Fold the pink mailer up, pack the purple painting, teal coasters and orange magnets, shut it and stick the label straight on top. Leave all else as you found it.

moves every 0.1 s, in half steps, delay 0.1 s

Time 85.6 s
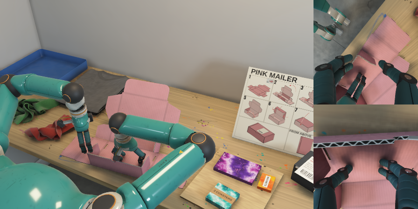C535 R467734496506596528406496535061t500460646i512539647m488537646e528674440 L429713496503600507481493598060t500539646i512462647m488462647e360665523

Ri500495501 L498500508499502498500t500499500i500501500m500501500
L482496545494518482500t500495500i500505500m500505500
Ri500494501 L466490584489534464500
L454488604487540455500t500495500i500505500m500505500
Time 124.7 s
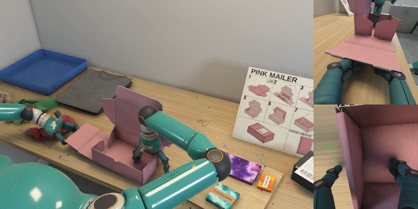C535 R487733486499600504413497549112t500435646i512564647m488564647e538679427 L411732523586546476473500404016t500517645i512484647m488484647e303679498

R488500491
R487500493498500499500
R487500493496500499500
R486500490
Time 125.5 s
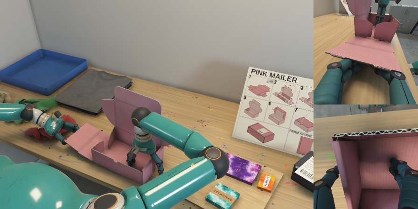C535 R482734482499600500413499549112t500435646i512564646m488564647e537679429 L411732523586546476473500404016t500517645i512484647m488484647e303679498

R500526500 L502498499i500501500
Ri500500501 L508494492
L514490487501500502500
L511492490
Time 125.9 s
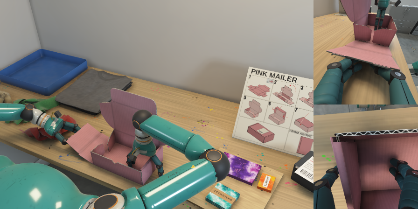C535 R482735482498600502413497549112t500435646i512564646m488564646e537680428 L412732522586546476473500404016t500517645i512483647m488484647e303679498

R501522498i500501501 Li500501499
hold
Li500502499
L502498499t500504500i500497500m500496500
L508480492t500512500i500489500m500489500
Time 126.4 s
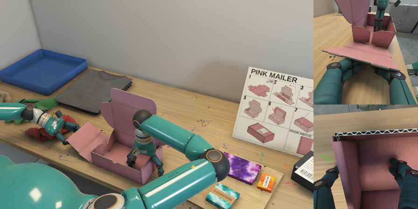C535 R482735482497600502413497549112t500435646i512564647m488564646e537680428 L413731521585547477473500404016t500517645i512483646m488484647e303678498

L514458487500502500500t500511500i500487500
L518452486504506499500i500488499
L518458486509512496500i500491499
L516468488519522491500
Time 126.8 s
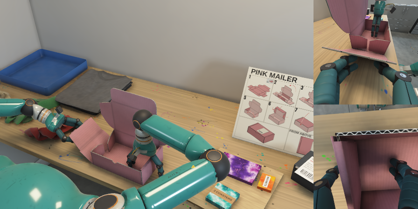C535 R482735482497600502413497549112t500435646i512564647m488564647e537680428 L416723518585547475471502404038t500528646i512471646m488474647e303675498

L515478491529534485500i500497500
L515484491536542481500i500500501
Rt500501500 L515488491539544479500i500502501
L515492491541542478500i500503501
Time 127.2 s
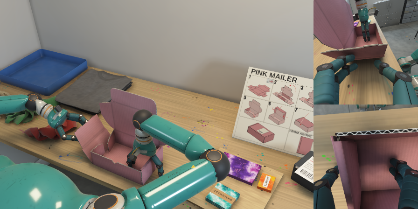C535 R482735482497600502413497549112t500435646i512564647m488564647e537680428 L419718515582544464449527419041t500528645i512467646m488473647e305680501

L516494494542540474500i500504500
L518498494545534470500i500504500e515552514
Re495500511 L518500494545530468500i500504500e514554510
Ri500501500 L518504496546526467500e507548504
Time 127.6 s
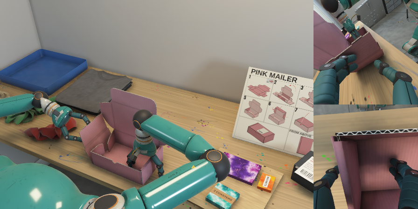C535 R482735482497600502413497549112t500435645i512564647m488564647e537680428 L422717513579541455440565454039t500528645i512472646m488473647e310694506

L519502499546524465500e513544505
L523502498546524465500e515546506
Rm500500501 L528502497547524463500e523550508
L532502498543520464500e525550507
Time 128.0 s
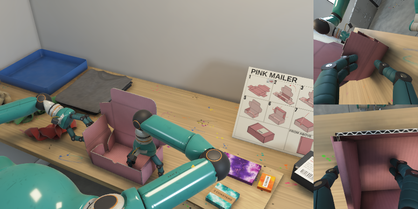C535 R482735482497600502413497549112t500435645i512564646m488564646e537679428 L426717512581537454453587486038t500528645i512474646m488473647e312701507

L532500496537518468500e527546507
Ri500502501 L533500494528512478500i500499501e527532509
L531498492517506490500e524512512
L525496490513504505500i500499500m500499500
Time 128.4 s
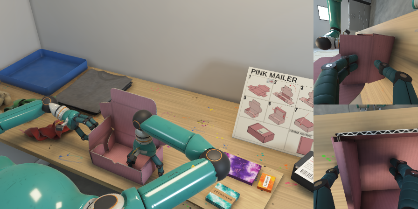C535 R482735482497600502413497549112t500435645i512564647m488564647e537679428 L433716511582532453471595514038t500528645i512474647m488474647e318710508

L521496489514502518500
L517498492515500529500
L512500495518500534500
L512502495519500536500
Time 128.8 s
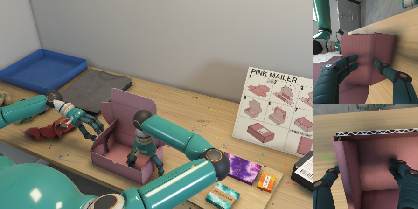C535 R482735482497600502413496549112t500435645i512564647m488564647e538679428 L437716509576548456458588524038t500528645i512473646m488473646e322704513

Rt500501501 L512504495520500534500i500499500
Ri500502500m500500499 L507506498513498522500
hold
Ri500501499
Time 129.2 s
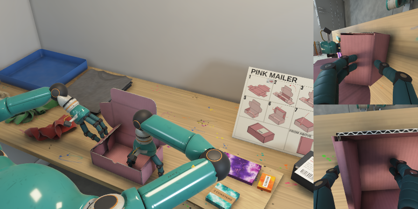C535 R482735482497600502413497549112t500435646i512564647m488564647e537679428 L438716508565566463442575533039t500528645i512472646m488472647e329696518

hold
L502504501501502504500i500500501
L504506499508502517500m500502500
Rt500501500m500500501 L509508496515500529500i500501500
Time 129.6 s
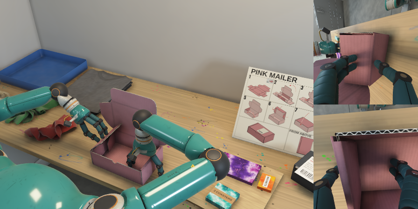C535 R482735482498600502413497549112t500435646i512564646m488564646e537679428 L438717508561571464439571535040t500528645i512471647m488472647e331695519

L512510495520500534500
L512512495521500537500
Ri500501501 L509514496521500537500i500502500
L509516496521500537500i500502500
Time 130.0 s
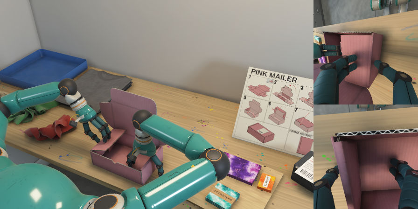C535 R482735482498600502413497549112t500435645i512565646m488564646e537679428 L440719507541588477424547544039t500528645i512472647m488472647e345689523

L509518498521500537500
L509520498519500536500
Rm500499501 L509522498520500534500i500502500m500501500e571472504
L509524498520500534500e572474500
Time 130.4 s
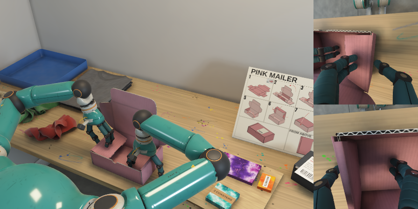C535 R482735482498600502413497549112t500435645i512564646m488564646e537679428 L441723506519598489415522549038t500528645i512473647m488473647e357685525

L505524497519500532500e569486497
L504524499517500529500e561488495
L504520499516500527500e553480493
Ri500500501 L504518501514500524500e550472490
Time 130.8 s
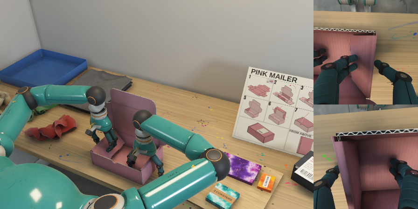C535 R482735482497600502413497549112t500435645i512564647m488564647e537679428 L441726506496600502413496550038t500528645i512473647m488473647e371681525

L502518501512500524500e549468488
L502518501512500524500e545468487
Le527476491
L499506502503500505500
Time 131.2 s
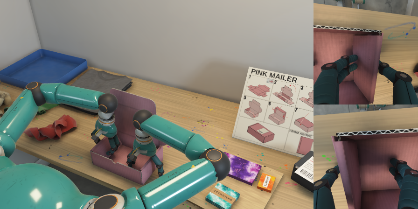C535 R482735482497600502413497549112t500435645i512564647m488564647e537679428 L442729506480597512416476548038t500528645i512474647m488473647e382674522

L499504502i500499500
hold
Rm500499500 Lt500496500i500500501
L499504502499500498500t500495500i500500501
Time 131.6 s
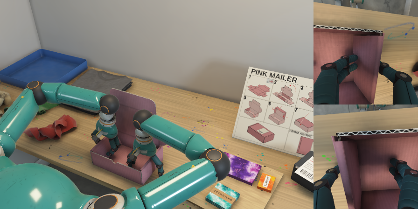C535 R482735482497600502413497549112t500435645i512564647m488564647e537679428 L442729506479597512416476548038t500528645i512473646m488473647e383673522

Ri500500499e495510511 L497506503497500497500t500495500i500501500e489490501
L497506503497500497500t500495500i500500499e485482500
L497504503499500496500t500495500e487488501
Ri500500501 L497506503497500495500t500495500e489496501
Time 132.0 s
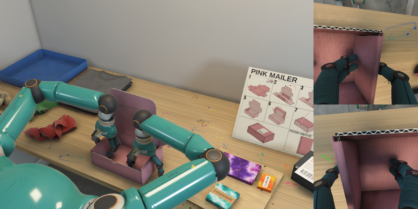C535 R482735482498600502413497549113t500434645i512564646m488564646e537680428 L441730506481598511415479549032t500522646i512473646m488473647e381671522

Rm500498501 L497506503t500495498i500505499m500505499e491500502
Rt500502501 L497506503497500497500i500506499m500506499
L499506504497500495500t500495498i500508499m500508499
L499506504t500495498
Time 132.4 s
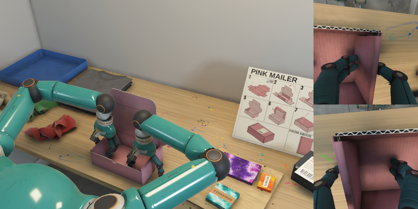C535 R482735482498600502413497549113t500435645i512564646m488564646e537680428 L441731506484598509415482549027t500519644i512475646m488475646e379671522

L499506504497500497500t500494498i500506499m500507498
L497504503497500497500t500493498i500506499m500506498
Ri500499501m500498501 L497506505497500495500t500492498i500507499m500507498
L497506505498500493500t500492498m500508498
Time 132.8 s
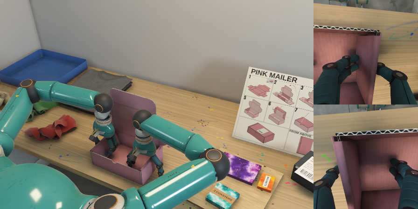C535 R482735482498600502413497549113t500435646i512564646m488564646e537680428 L440731507487599507414485549023t500517644i512477646m488477646e377671523

L497504503496500493500t500492498i500509498m500509498
L497504505493500488500t500491497i500510497m500510497
Rt500502500 L497504505489500485500t500490497i500510497m500511497
L494502507489500480500t500489496i500511497m500511497
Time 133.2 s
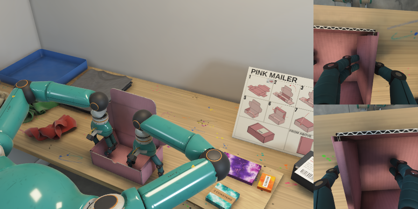C535 R482735482498600502413497549113t500435646i512564647m488564647e537680428 L440731507495600503413494550020t500515644i512478646m488478646e372672524

L494500507487500478500i500512496m500512496e447524505
L494500507487500478500t500489496i500513496m500513496
L494500507487500478500t500489496i500515495m500515495
L494500507487500480500
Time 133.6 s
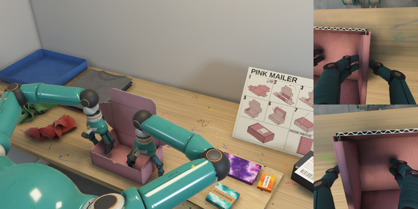C535 R482735482497600502413497549113t500434645i512565647m488565647e537679428 L439731507510599494414512550018t500513643i512478646m488478646e361677525

Ri500498501m500497501 L494500507488500482500t500488496i500516495m500516495
Rt500503501 L497500505493500488500
Lt500487495i500518494m500518494
Ri500497501m500495501
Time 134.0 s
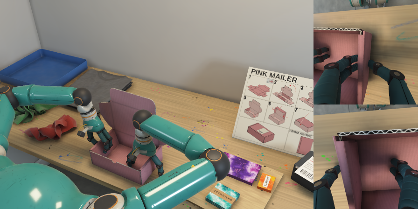C535 R482736482497600502413497549115t500434645i512566646m488566646e537679428 L438731508521597488416524548016t500512643i512479647m488479647e353679524

Ri500496501 Lt500486494i500519493m500519493
Rt500504501 Lt500484493i500519493m500519493
Ri500496501 Lt500483492m500518492
Rm500495502 Lt500482492i500518493m500518493
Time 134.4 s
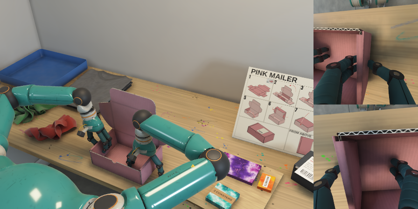C535 R482736483497600502413497549115t500434645i512565646m488565646e537679428 L438731508521597488416524548010t500511643i512484646m488484646e352679524

Ri500495502m500494502 Lt500481491m500517493
Rt500505502 Lt500481491
Lt500480490i500515494m500515494
Rt500506502 Li500515493m500515493
Rm500494502 Lt500479489i500516493m500516493
Ri500495501 Lt500481490i500515493m500515493
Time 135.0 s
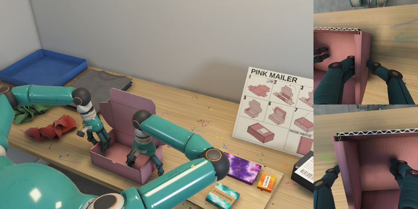C535 R482735483498600502413497549114t500434646i512565646m488565647e537679428 L438731508521597488416524548004t500509643i512488645m488488645e352679524

Rt500506501i500494501 L502502501t500487494i500510496m500510496
Rm500493501 L502504501t500491496i500507497m500507497
Rm500493502 L502506501t500494498i500505498m500505498
Rt500506501i500494502 L502508501t500496499i500504499m500504499
Rt500507501 L502510501t500497500i500503499m500503499
Ri500493502m500492502 L502512501t500498500i500503499m500503499
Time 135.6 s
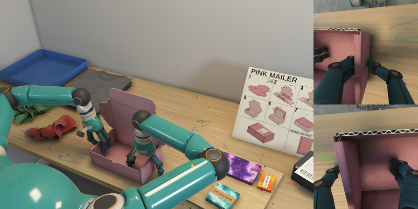C535 R482735483498600502413497549114t500434645i512565646m488565646e537679428 L438731508521597488416524548005t500509643i512487645m488487645e352679524

L502514501t500499500i500502499m500502499
L502514501t500499500
L502512501
L502510501t500499500i500501500m500501500
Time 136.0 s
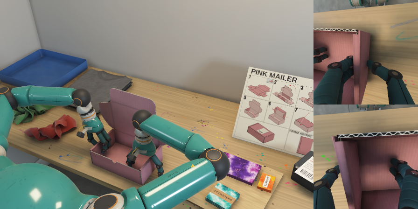C535 R482735483498600502413497549113t500435645i512565646m488565647e537679428 L438732508521597488416524548007t500510644i512486645m488486645e352680524

R502522499
Ri500492502 L502508501t500499500
Rm500492502 Lt500498500i500502500m500502500
hold
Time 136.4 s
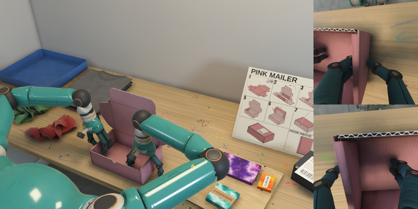C535 R482735483498600502413497549112t500435645i512565646m488565647e537679428 L438733508521597488416524548007t500510644i512486646m488486645e352680524

Rt500501502i500497502m500496502 Lt500498500
R502520499t500498502i500499502m500498502 L502504501t500499500i500501500m500501500
R502518499t500497502i500500502m500499502 L502500501t500501500i500499500m500499500
R503512497t500496501i500501502m500500502 L502494501t500502500i500497500m500497500
R502504499t500496500i500502501m500501501 L502486501t500504500i500496500m500496500
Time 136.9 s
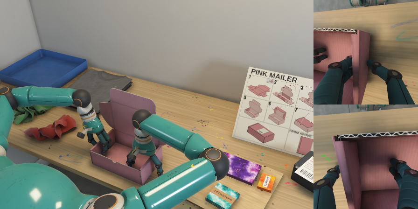C535 R482735483498600502413497549113t500434647i512565648m488565648e537679429 L438733508521597488416524548008t500511645i512486646m488486646e352680524

R501486498t500497499i500502500m500501500 L502472501t500504500i500495500m500495500
R500464500t500498499i500502500m500501500 L500456500t500511499i500494500m500494500
R499430498t500499499i500503499m500503499 L495432497t500509500
R496410493t500499499i500502499e497478503 L490416491501504502500e502454494
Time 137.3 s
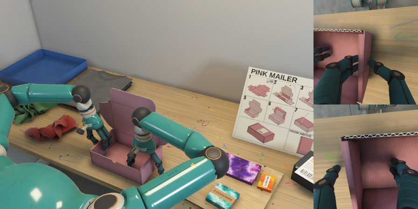C535 R482730482499600500413499549120t500430647i512568648m488567648e536676429 L438725508521597488416524548022t500519645i512480646m488480646e352676524

R499412489501508498500m500503499e493452494 L480416491506514508500m500498501e505468497
R504428486499520498500i500501499 L471424492513526514500i500499501e510454492
R510452484498538499500m500501499 L457436497517540521500
R515474481500554500500 L446438502519550522500
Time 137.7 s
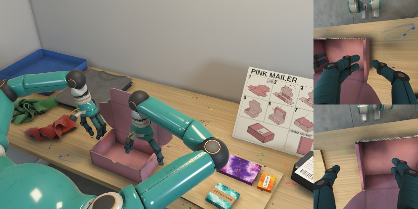C535 R482714480500600500417500555122t500429646i512569647m488569647e535668428 L434710507515598491420518558028t500523645i512478646m488477646e353669523

R518492480500564500500 L435448512516556519500
R520494480500568500500 L428450522512560511500e458472485
R520496478500568500500 L424452530505564505500e438468477
R520496478500568500500 L422452536501564502500e427472472
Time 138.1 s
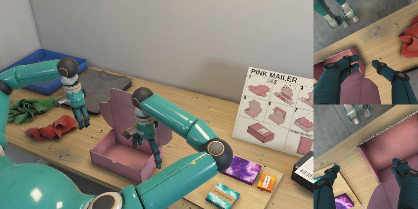C535 R486710476500600500449500586123t500429646i512569647m488569647e538665422 L420697509501600500449501586029t500523645i512477647m488477647e349661520

R520496478500568500500 L420452539499564502500e431480472
R520496478500568500500 L424456536499562502500
R520496478500568500500 L453474521500540500500
R522496479500568500500
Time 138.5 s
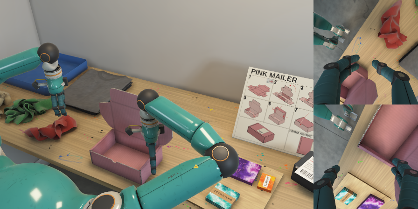C535 R491709471499600500504500600123t500429646i512570647m488569647e540663413 L402686517500600500497500600029t500523645i512477647m488477647e333657514

R530496481500564500500 L499500502
R543498486498556499500 L502500501
R570498500498538499500e508498461
R600500512500522500500e508504461
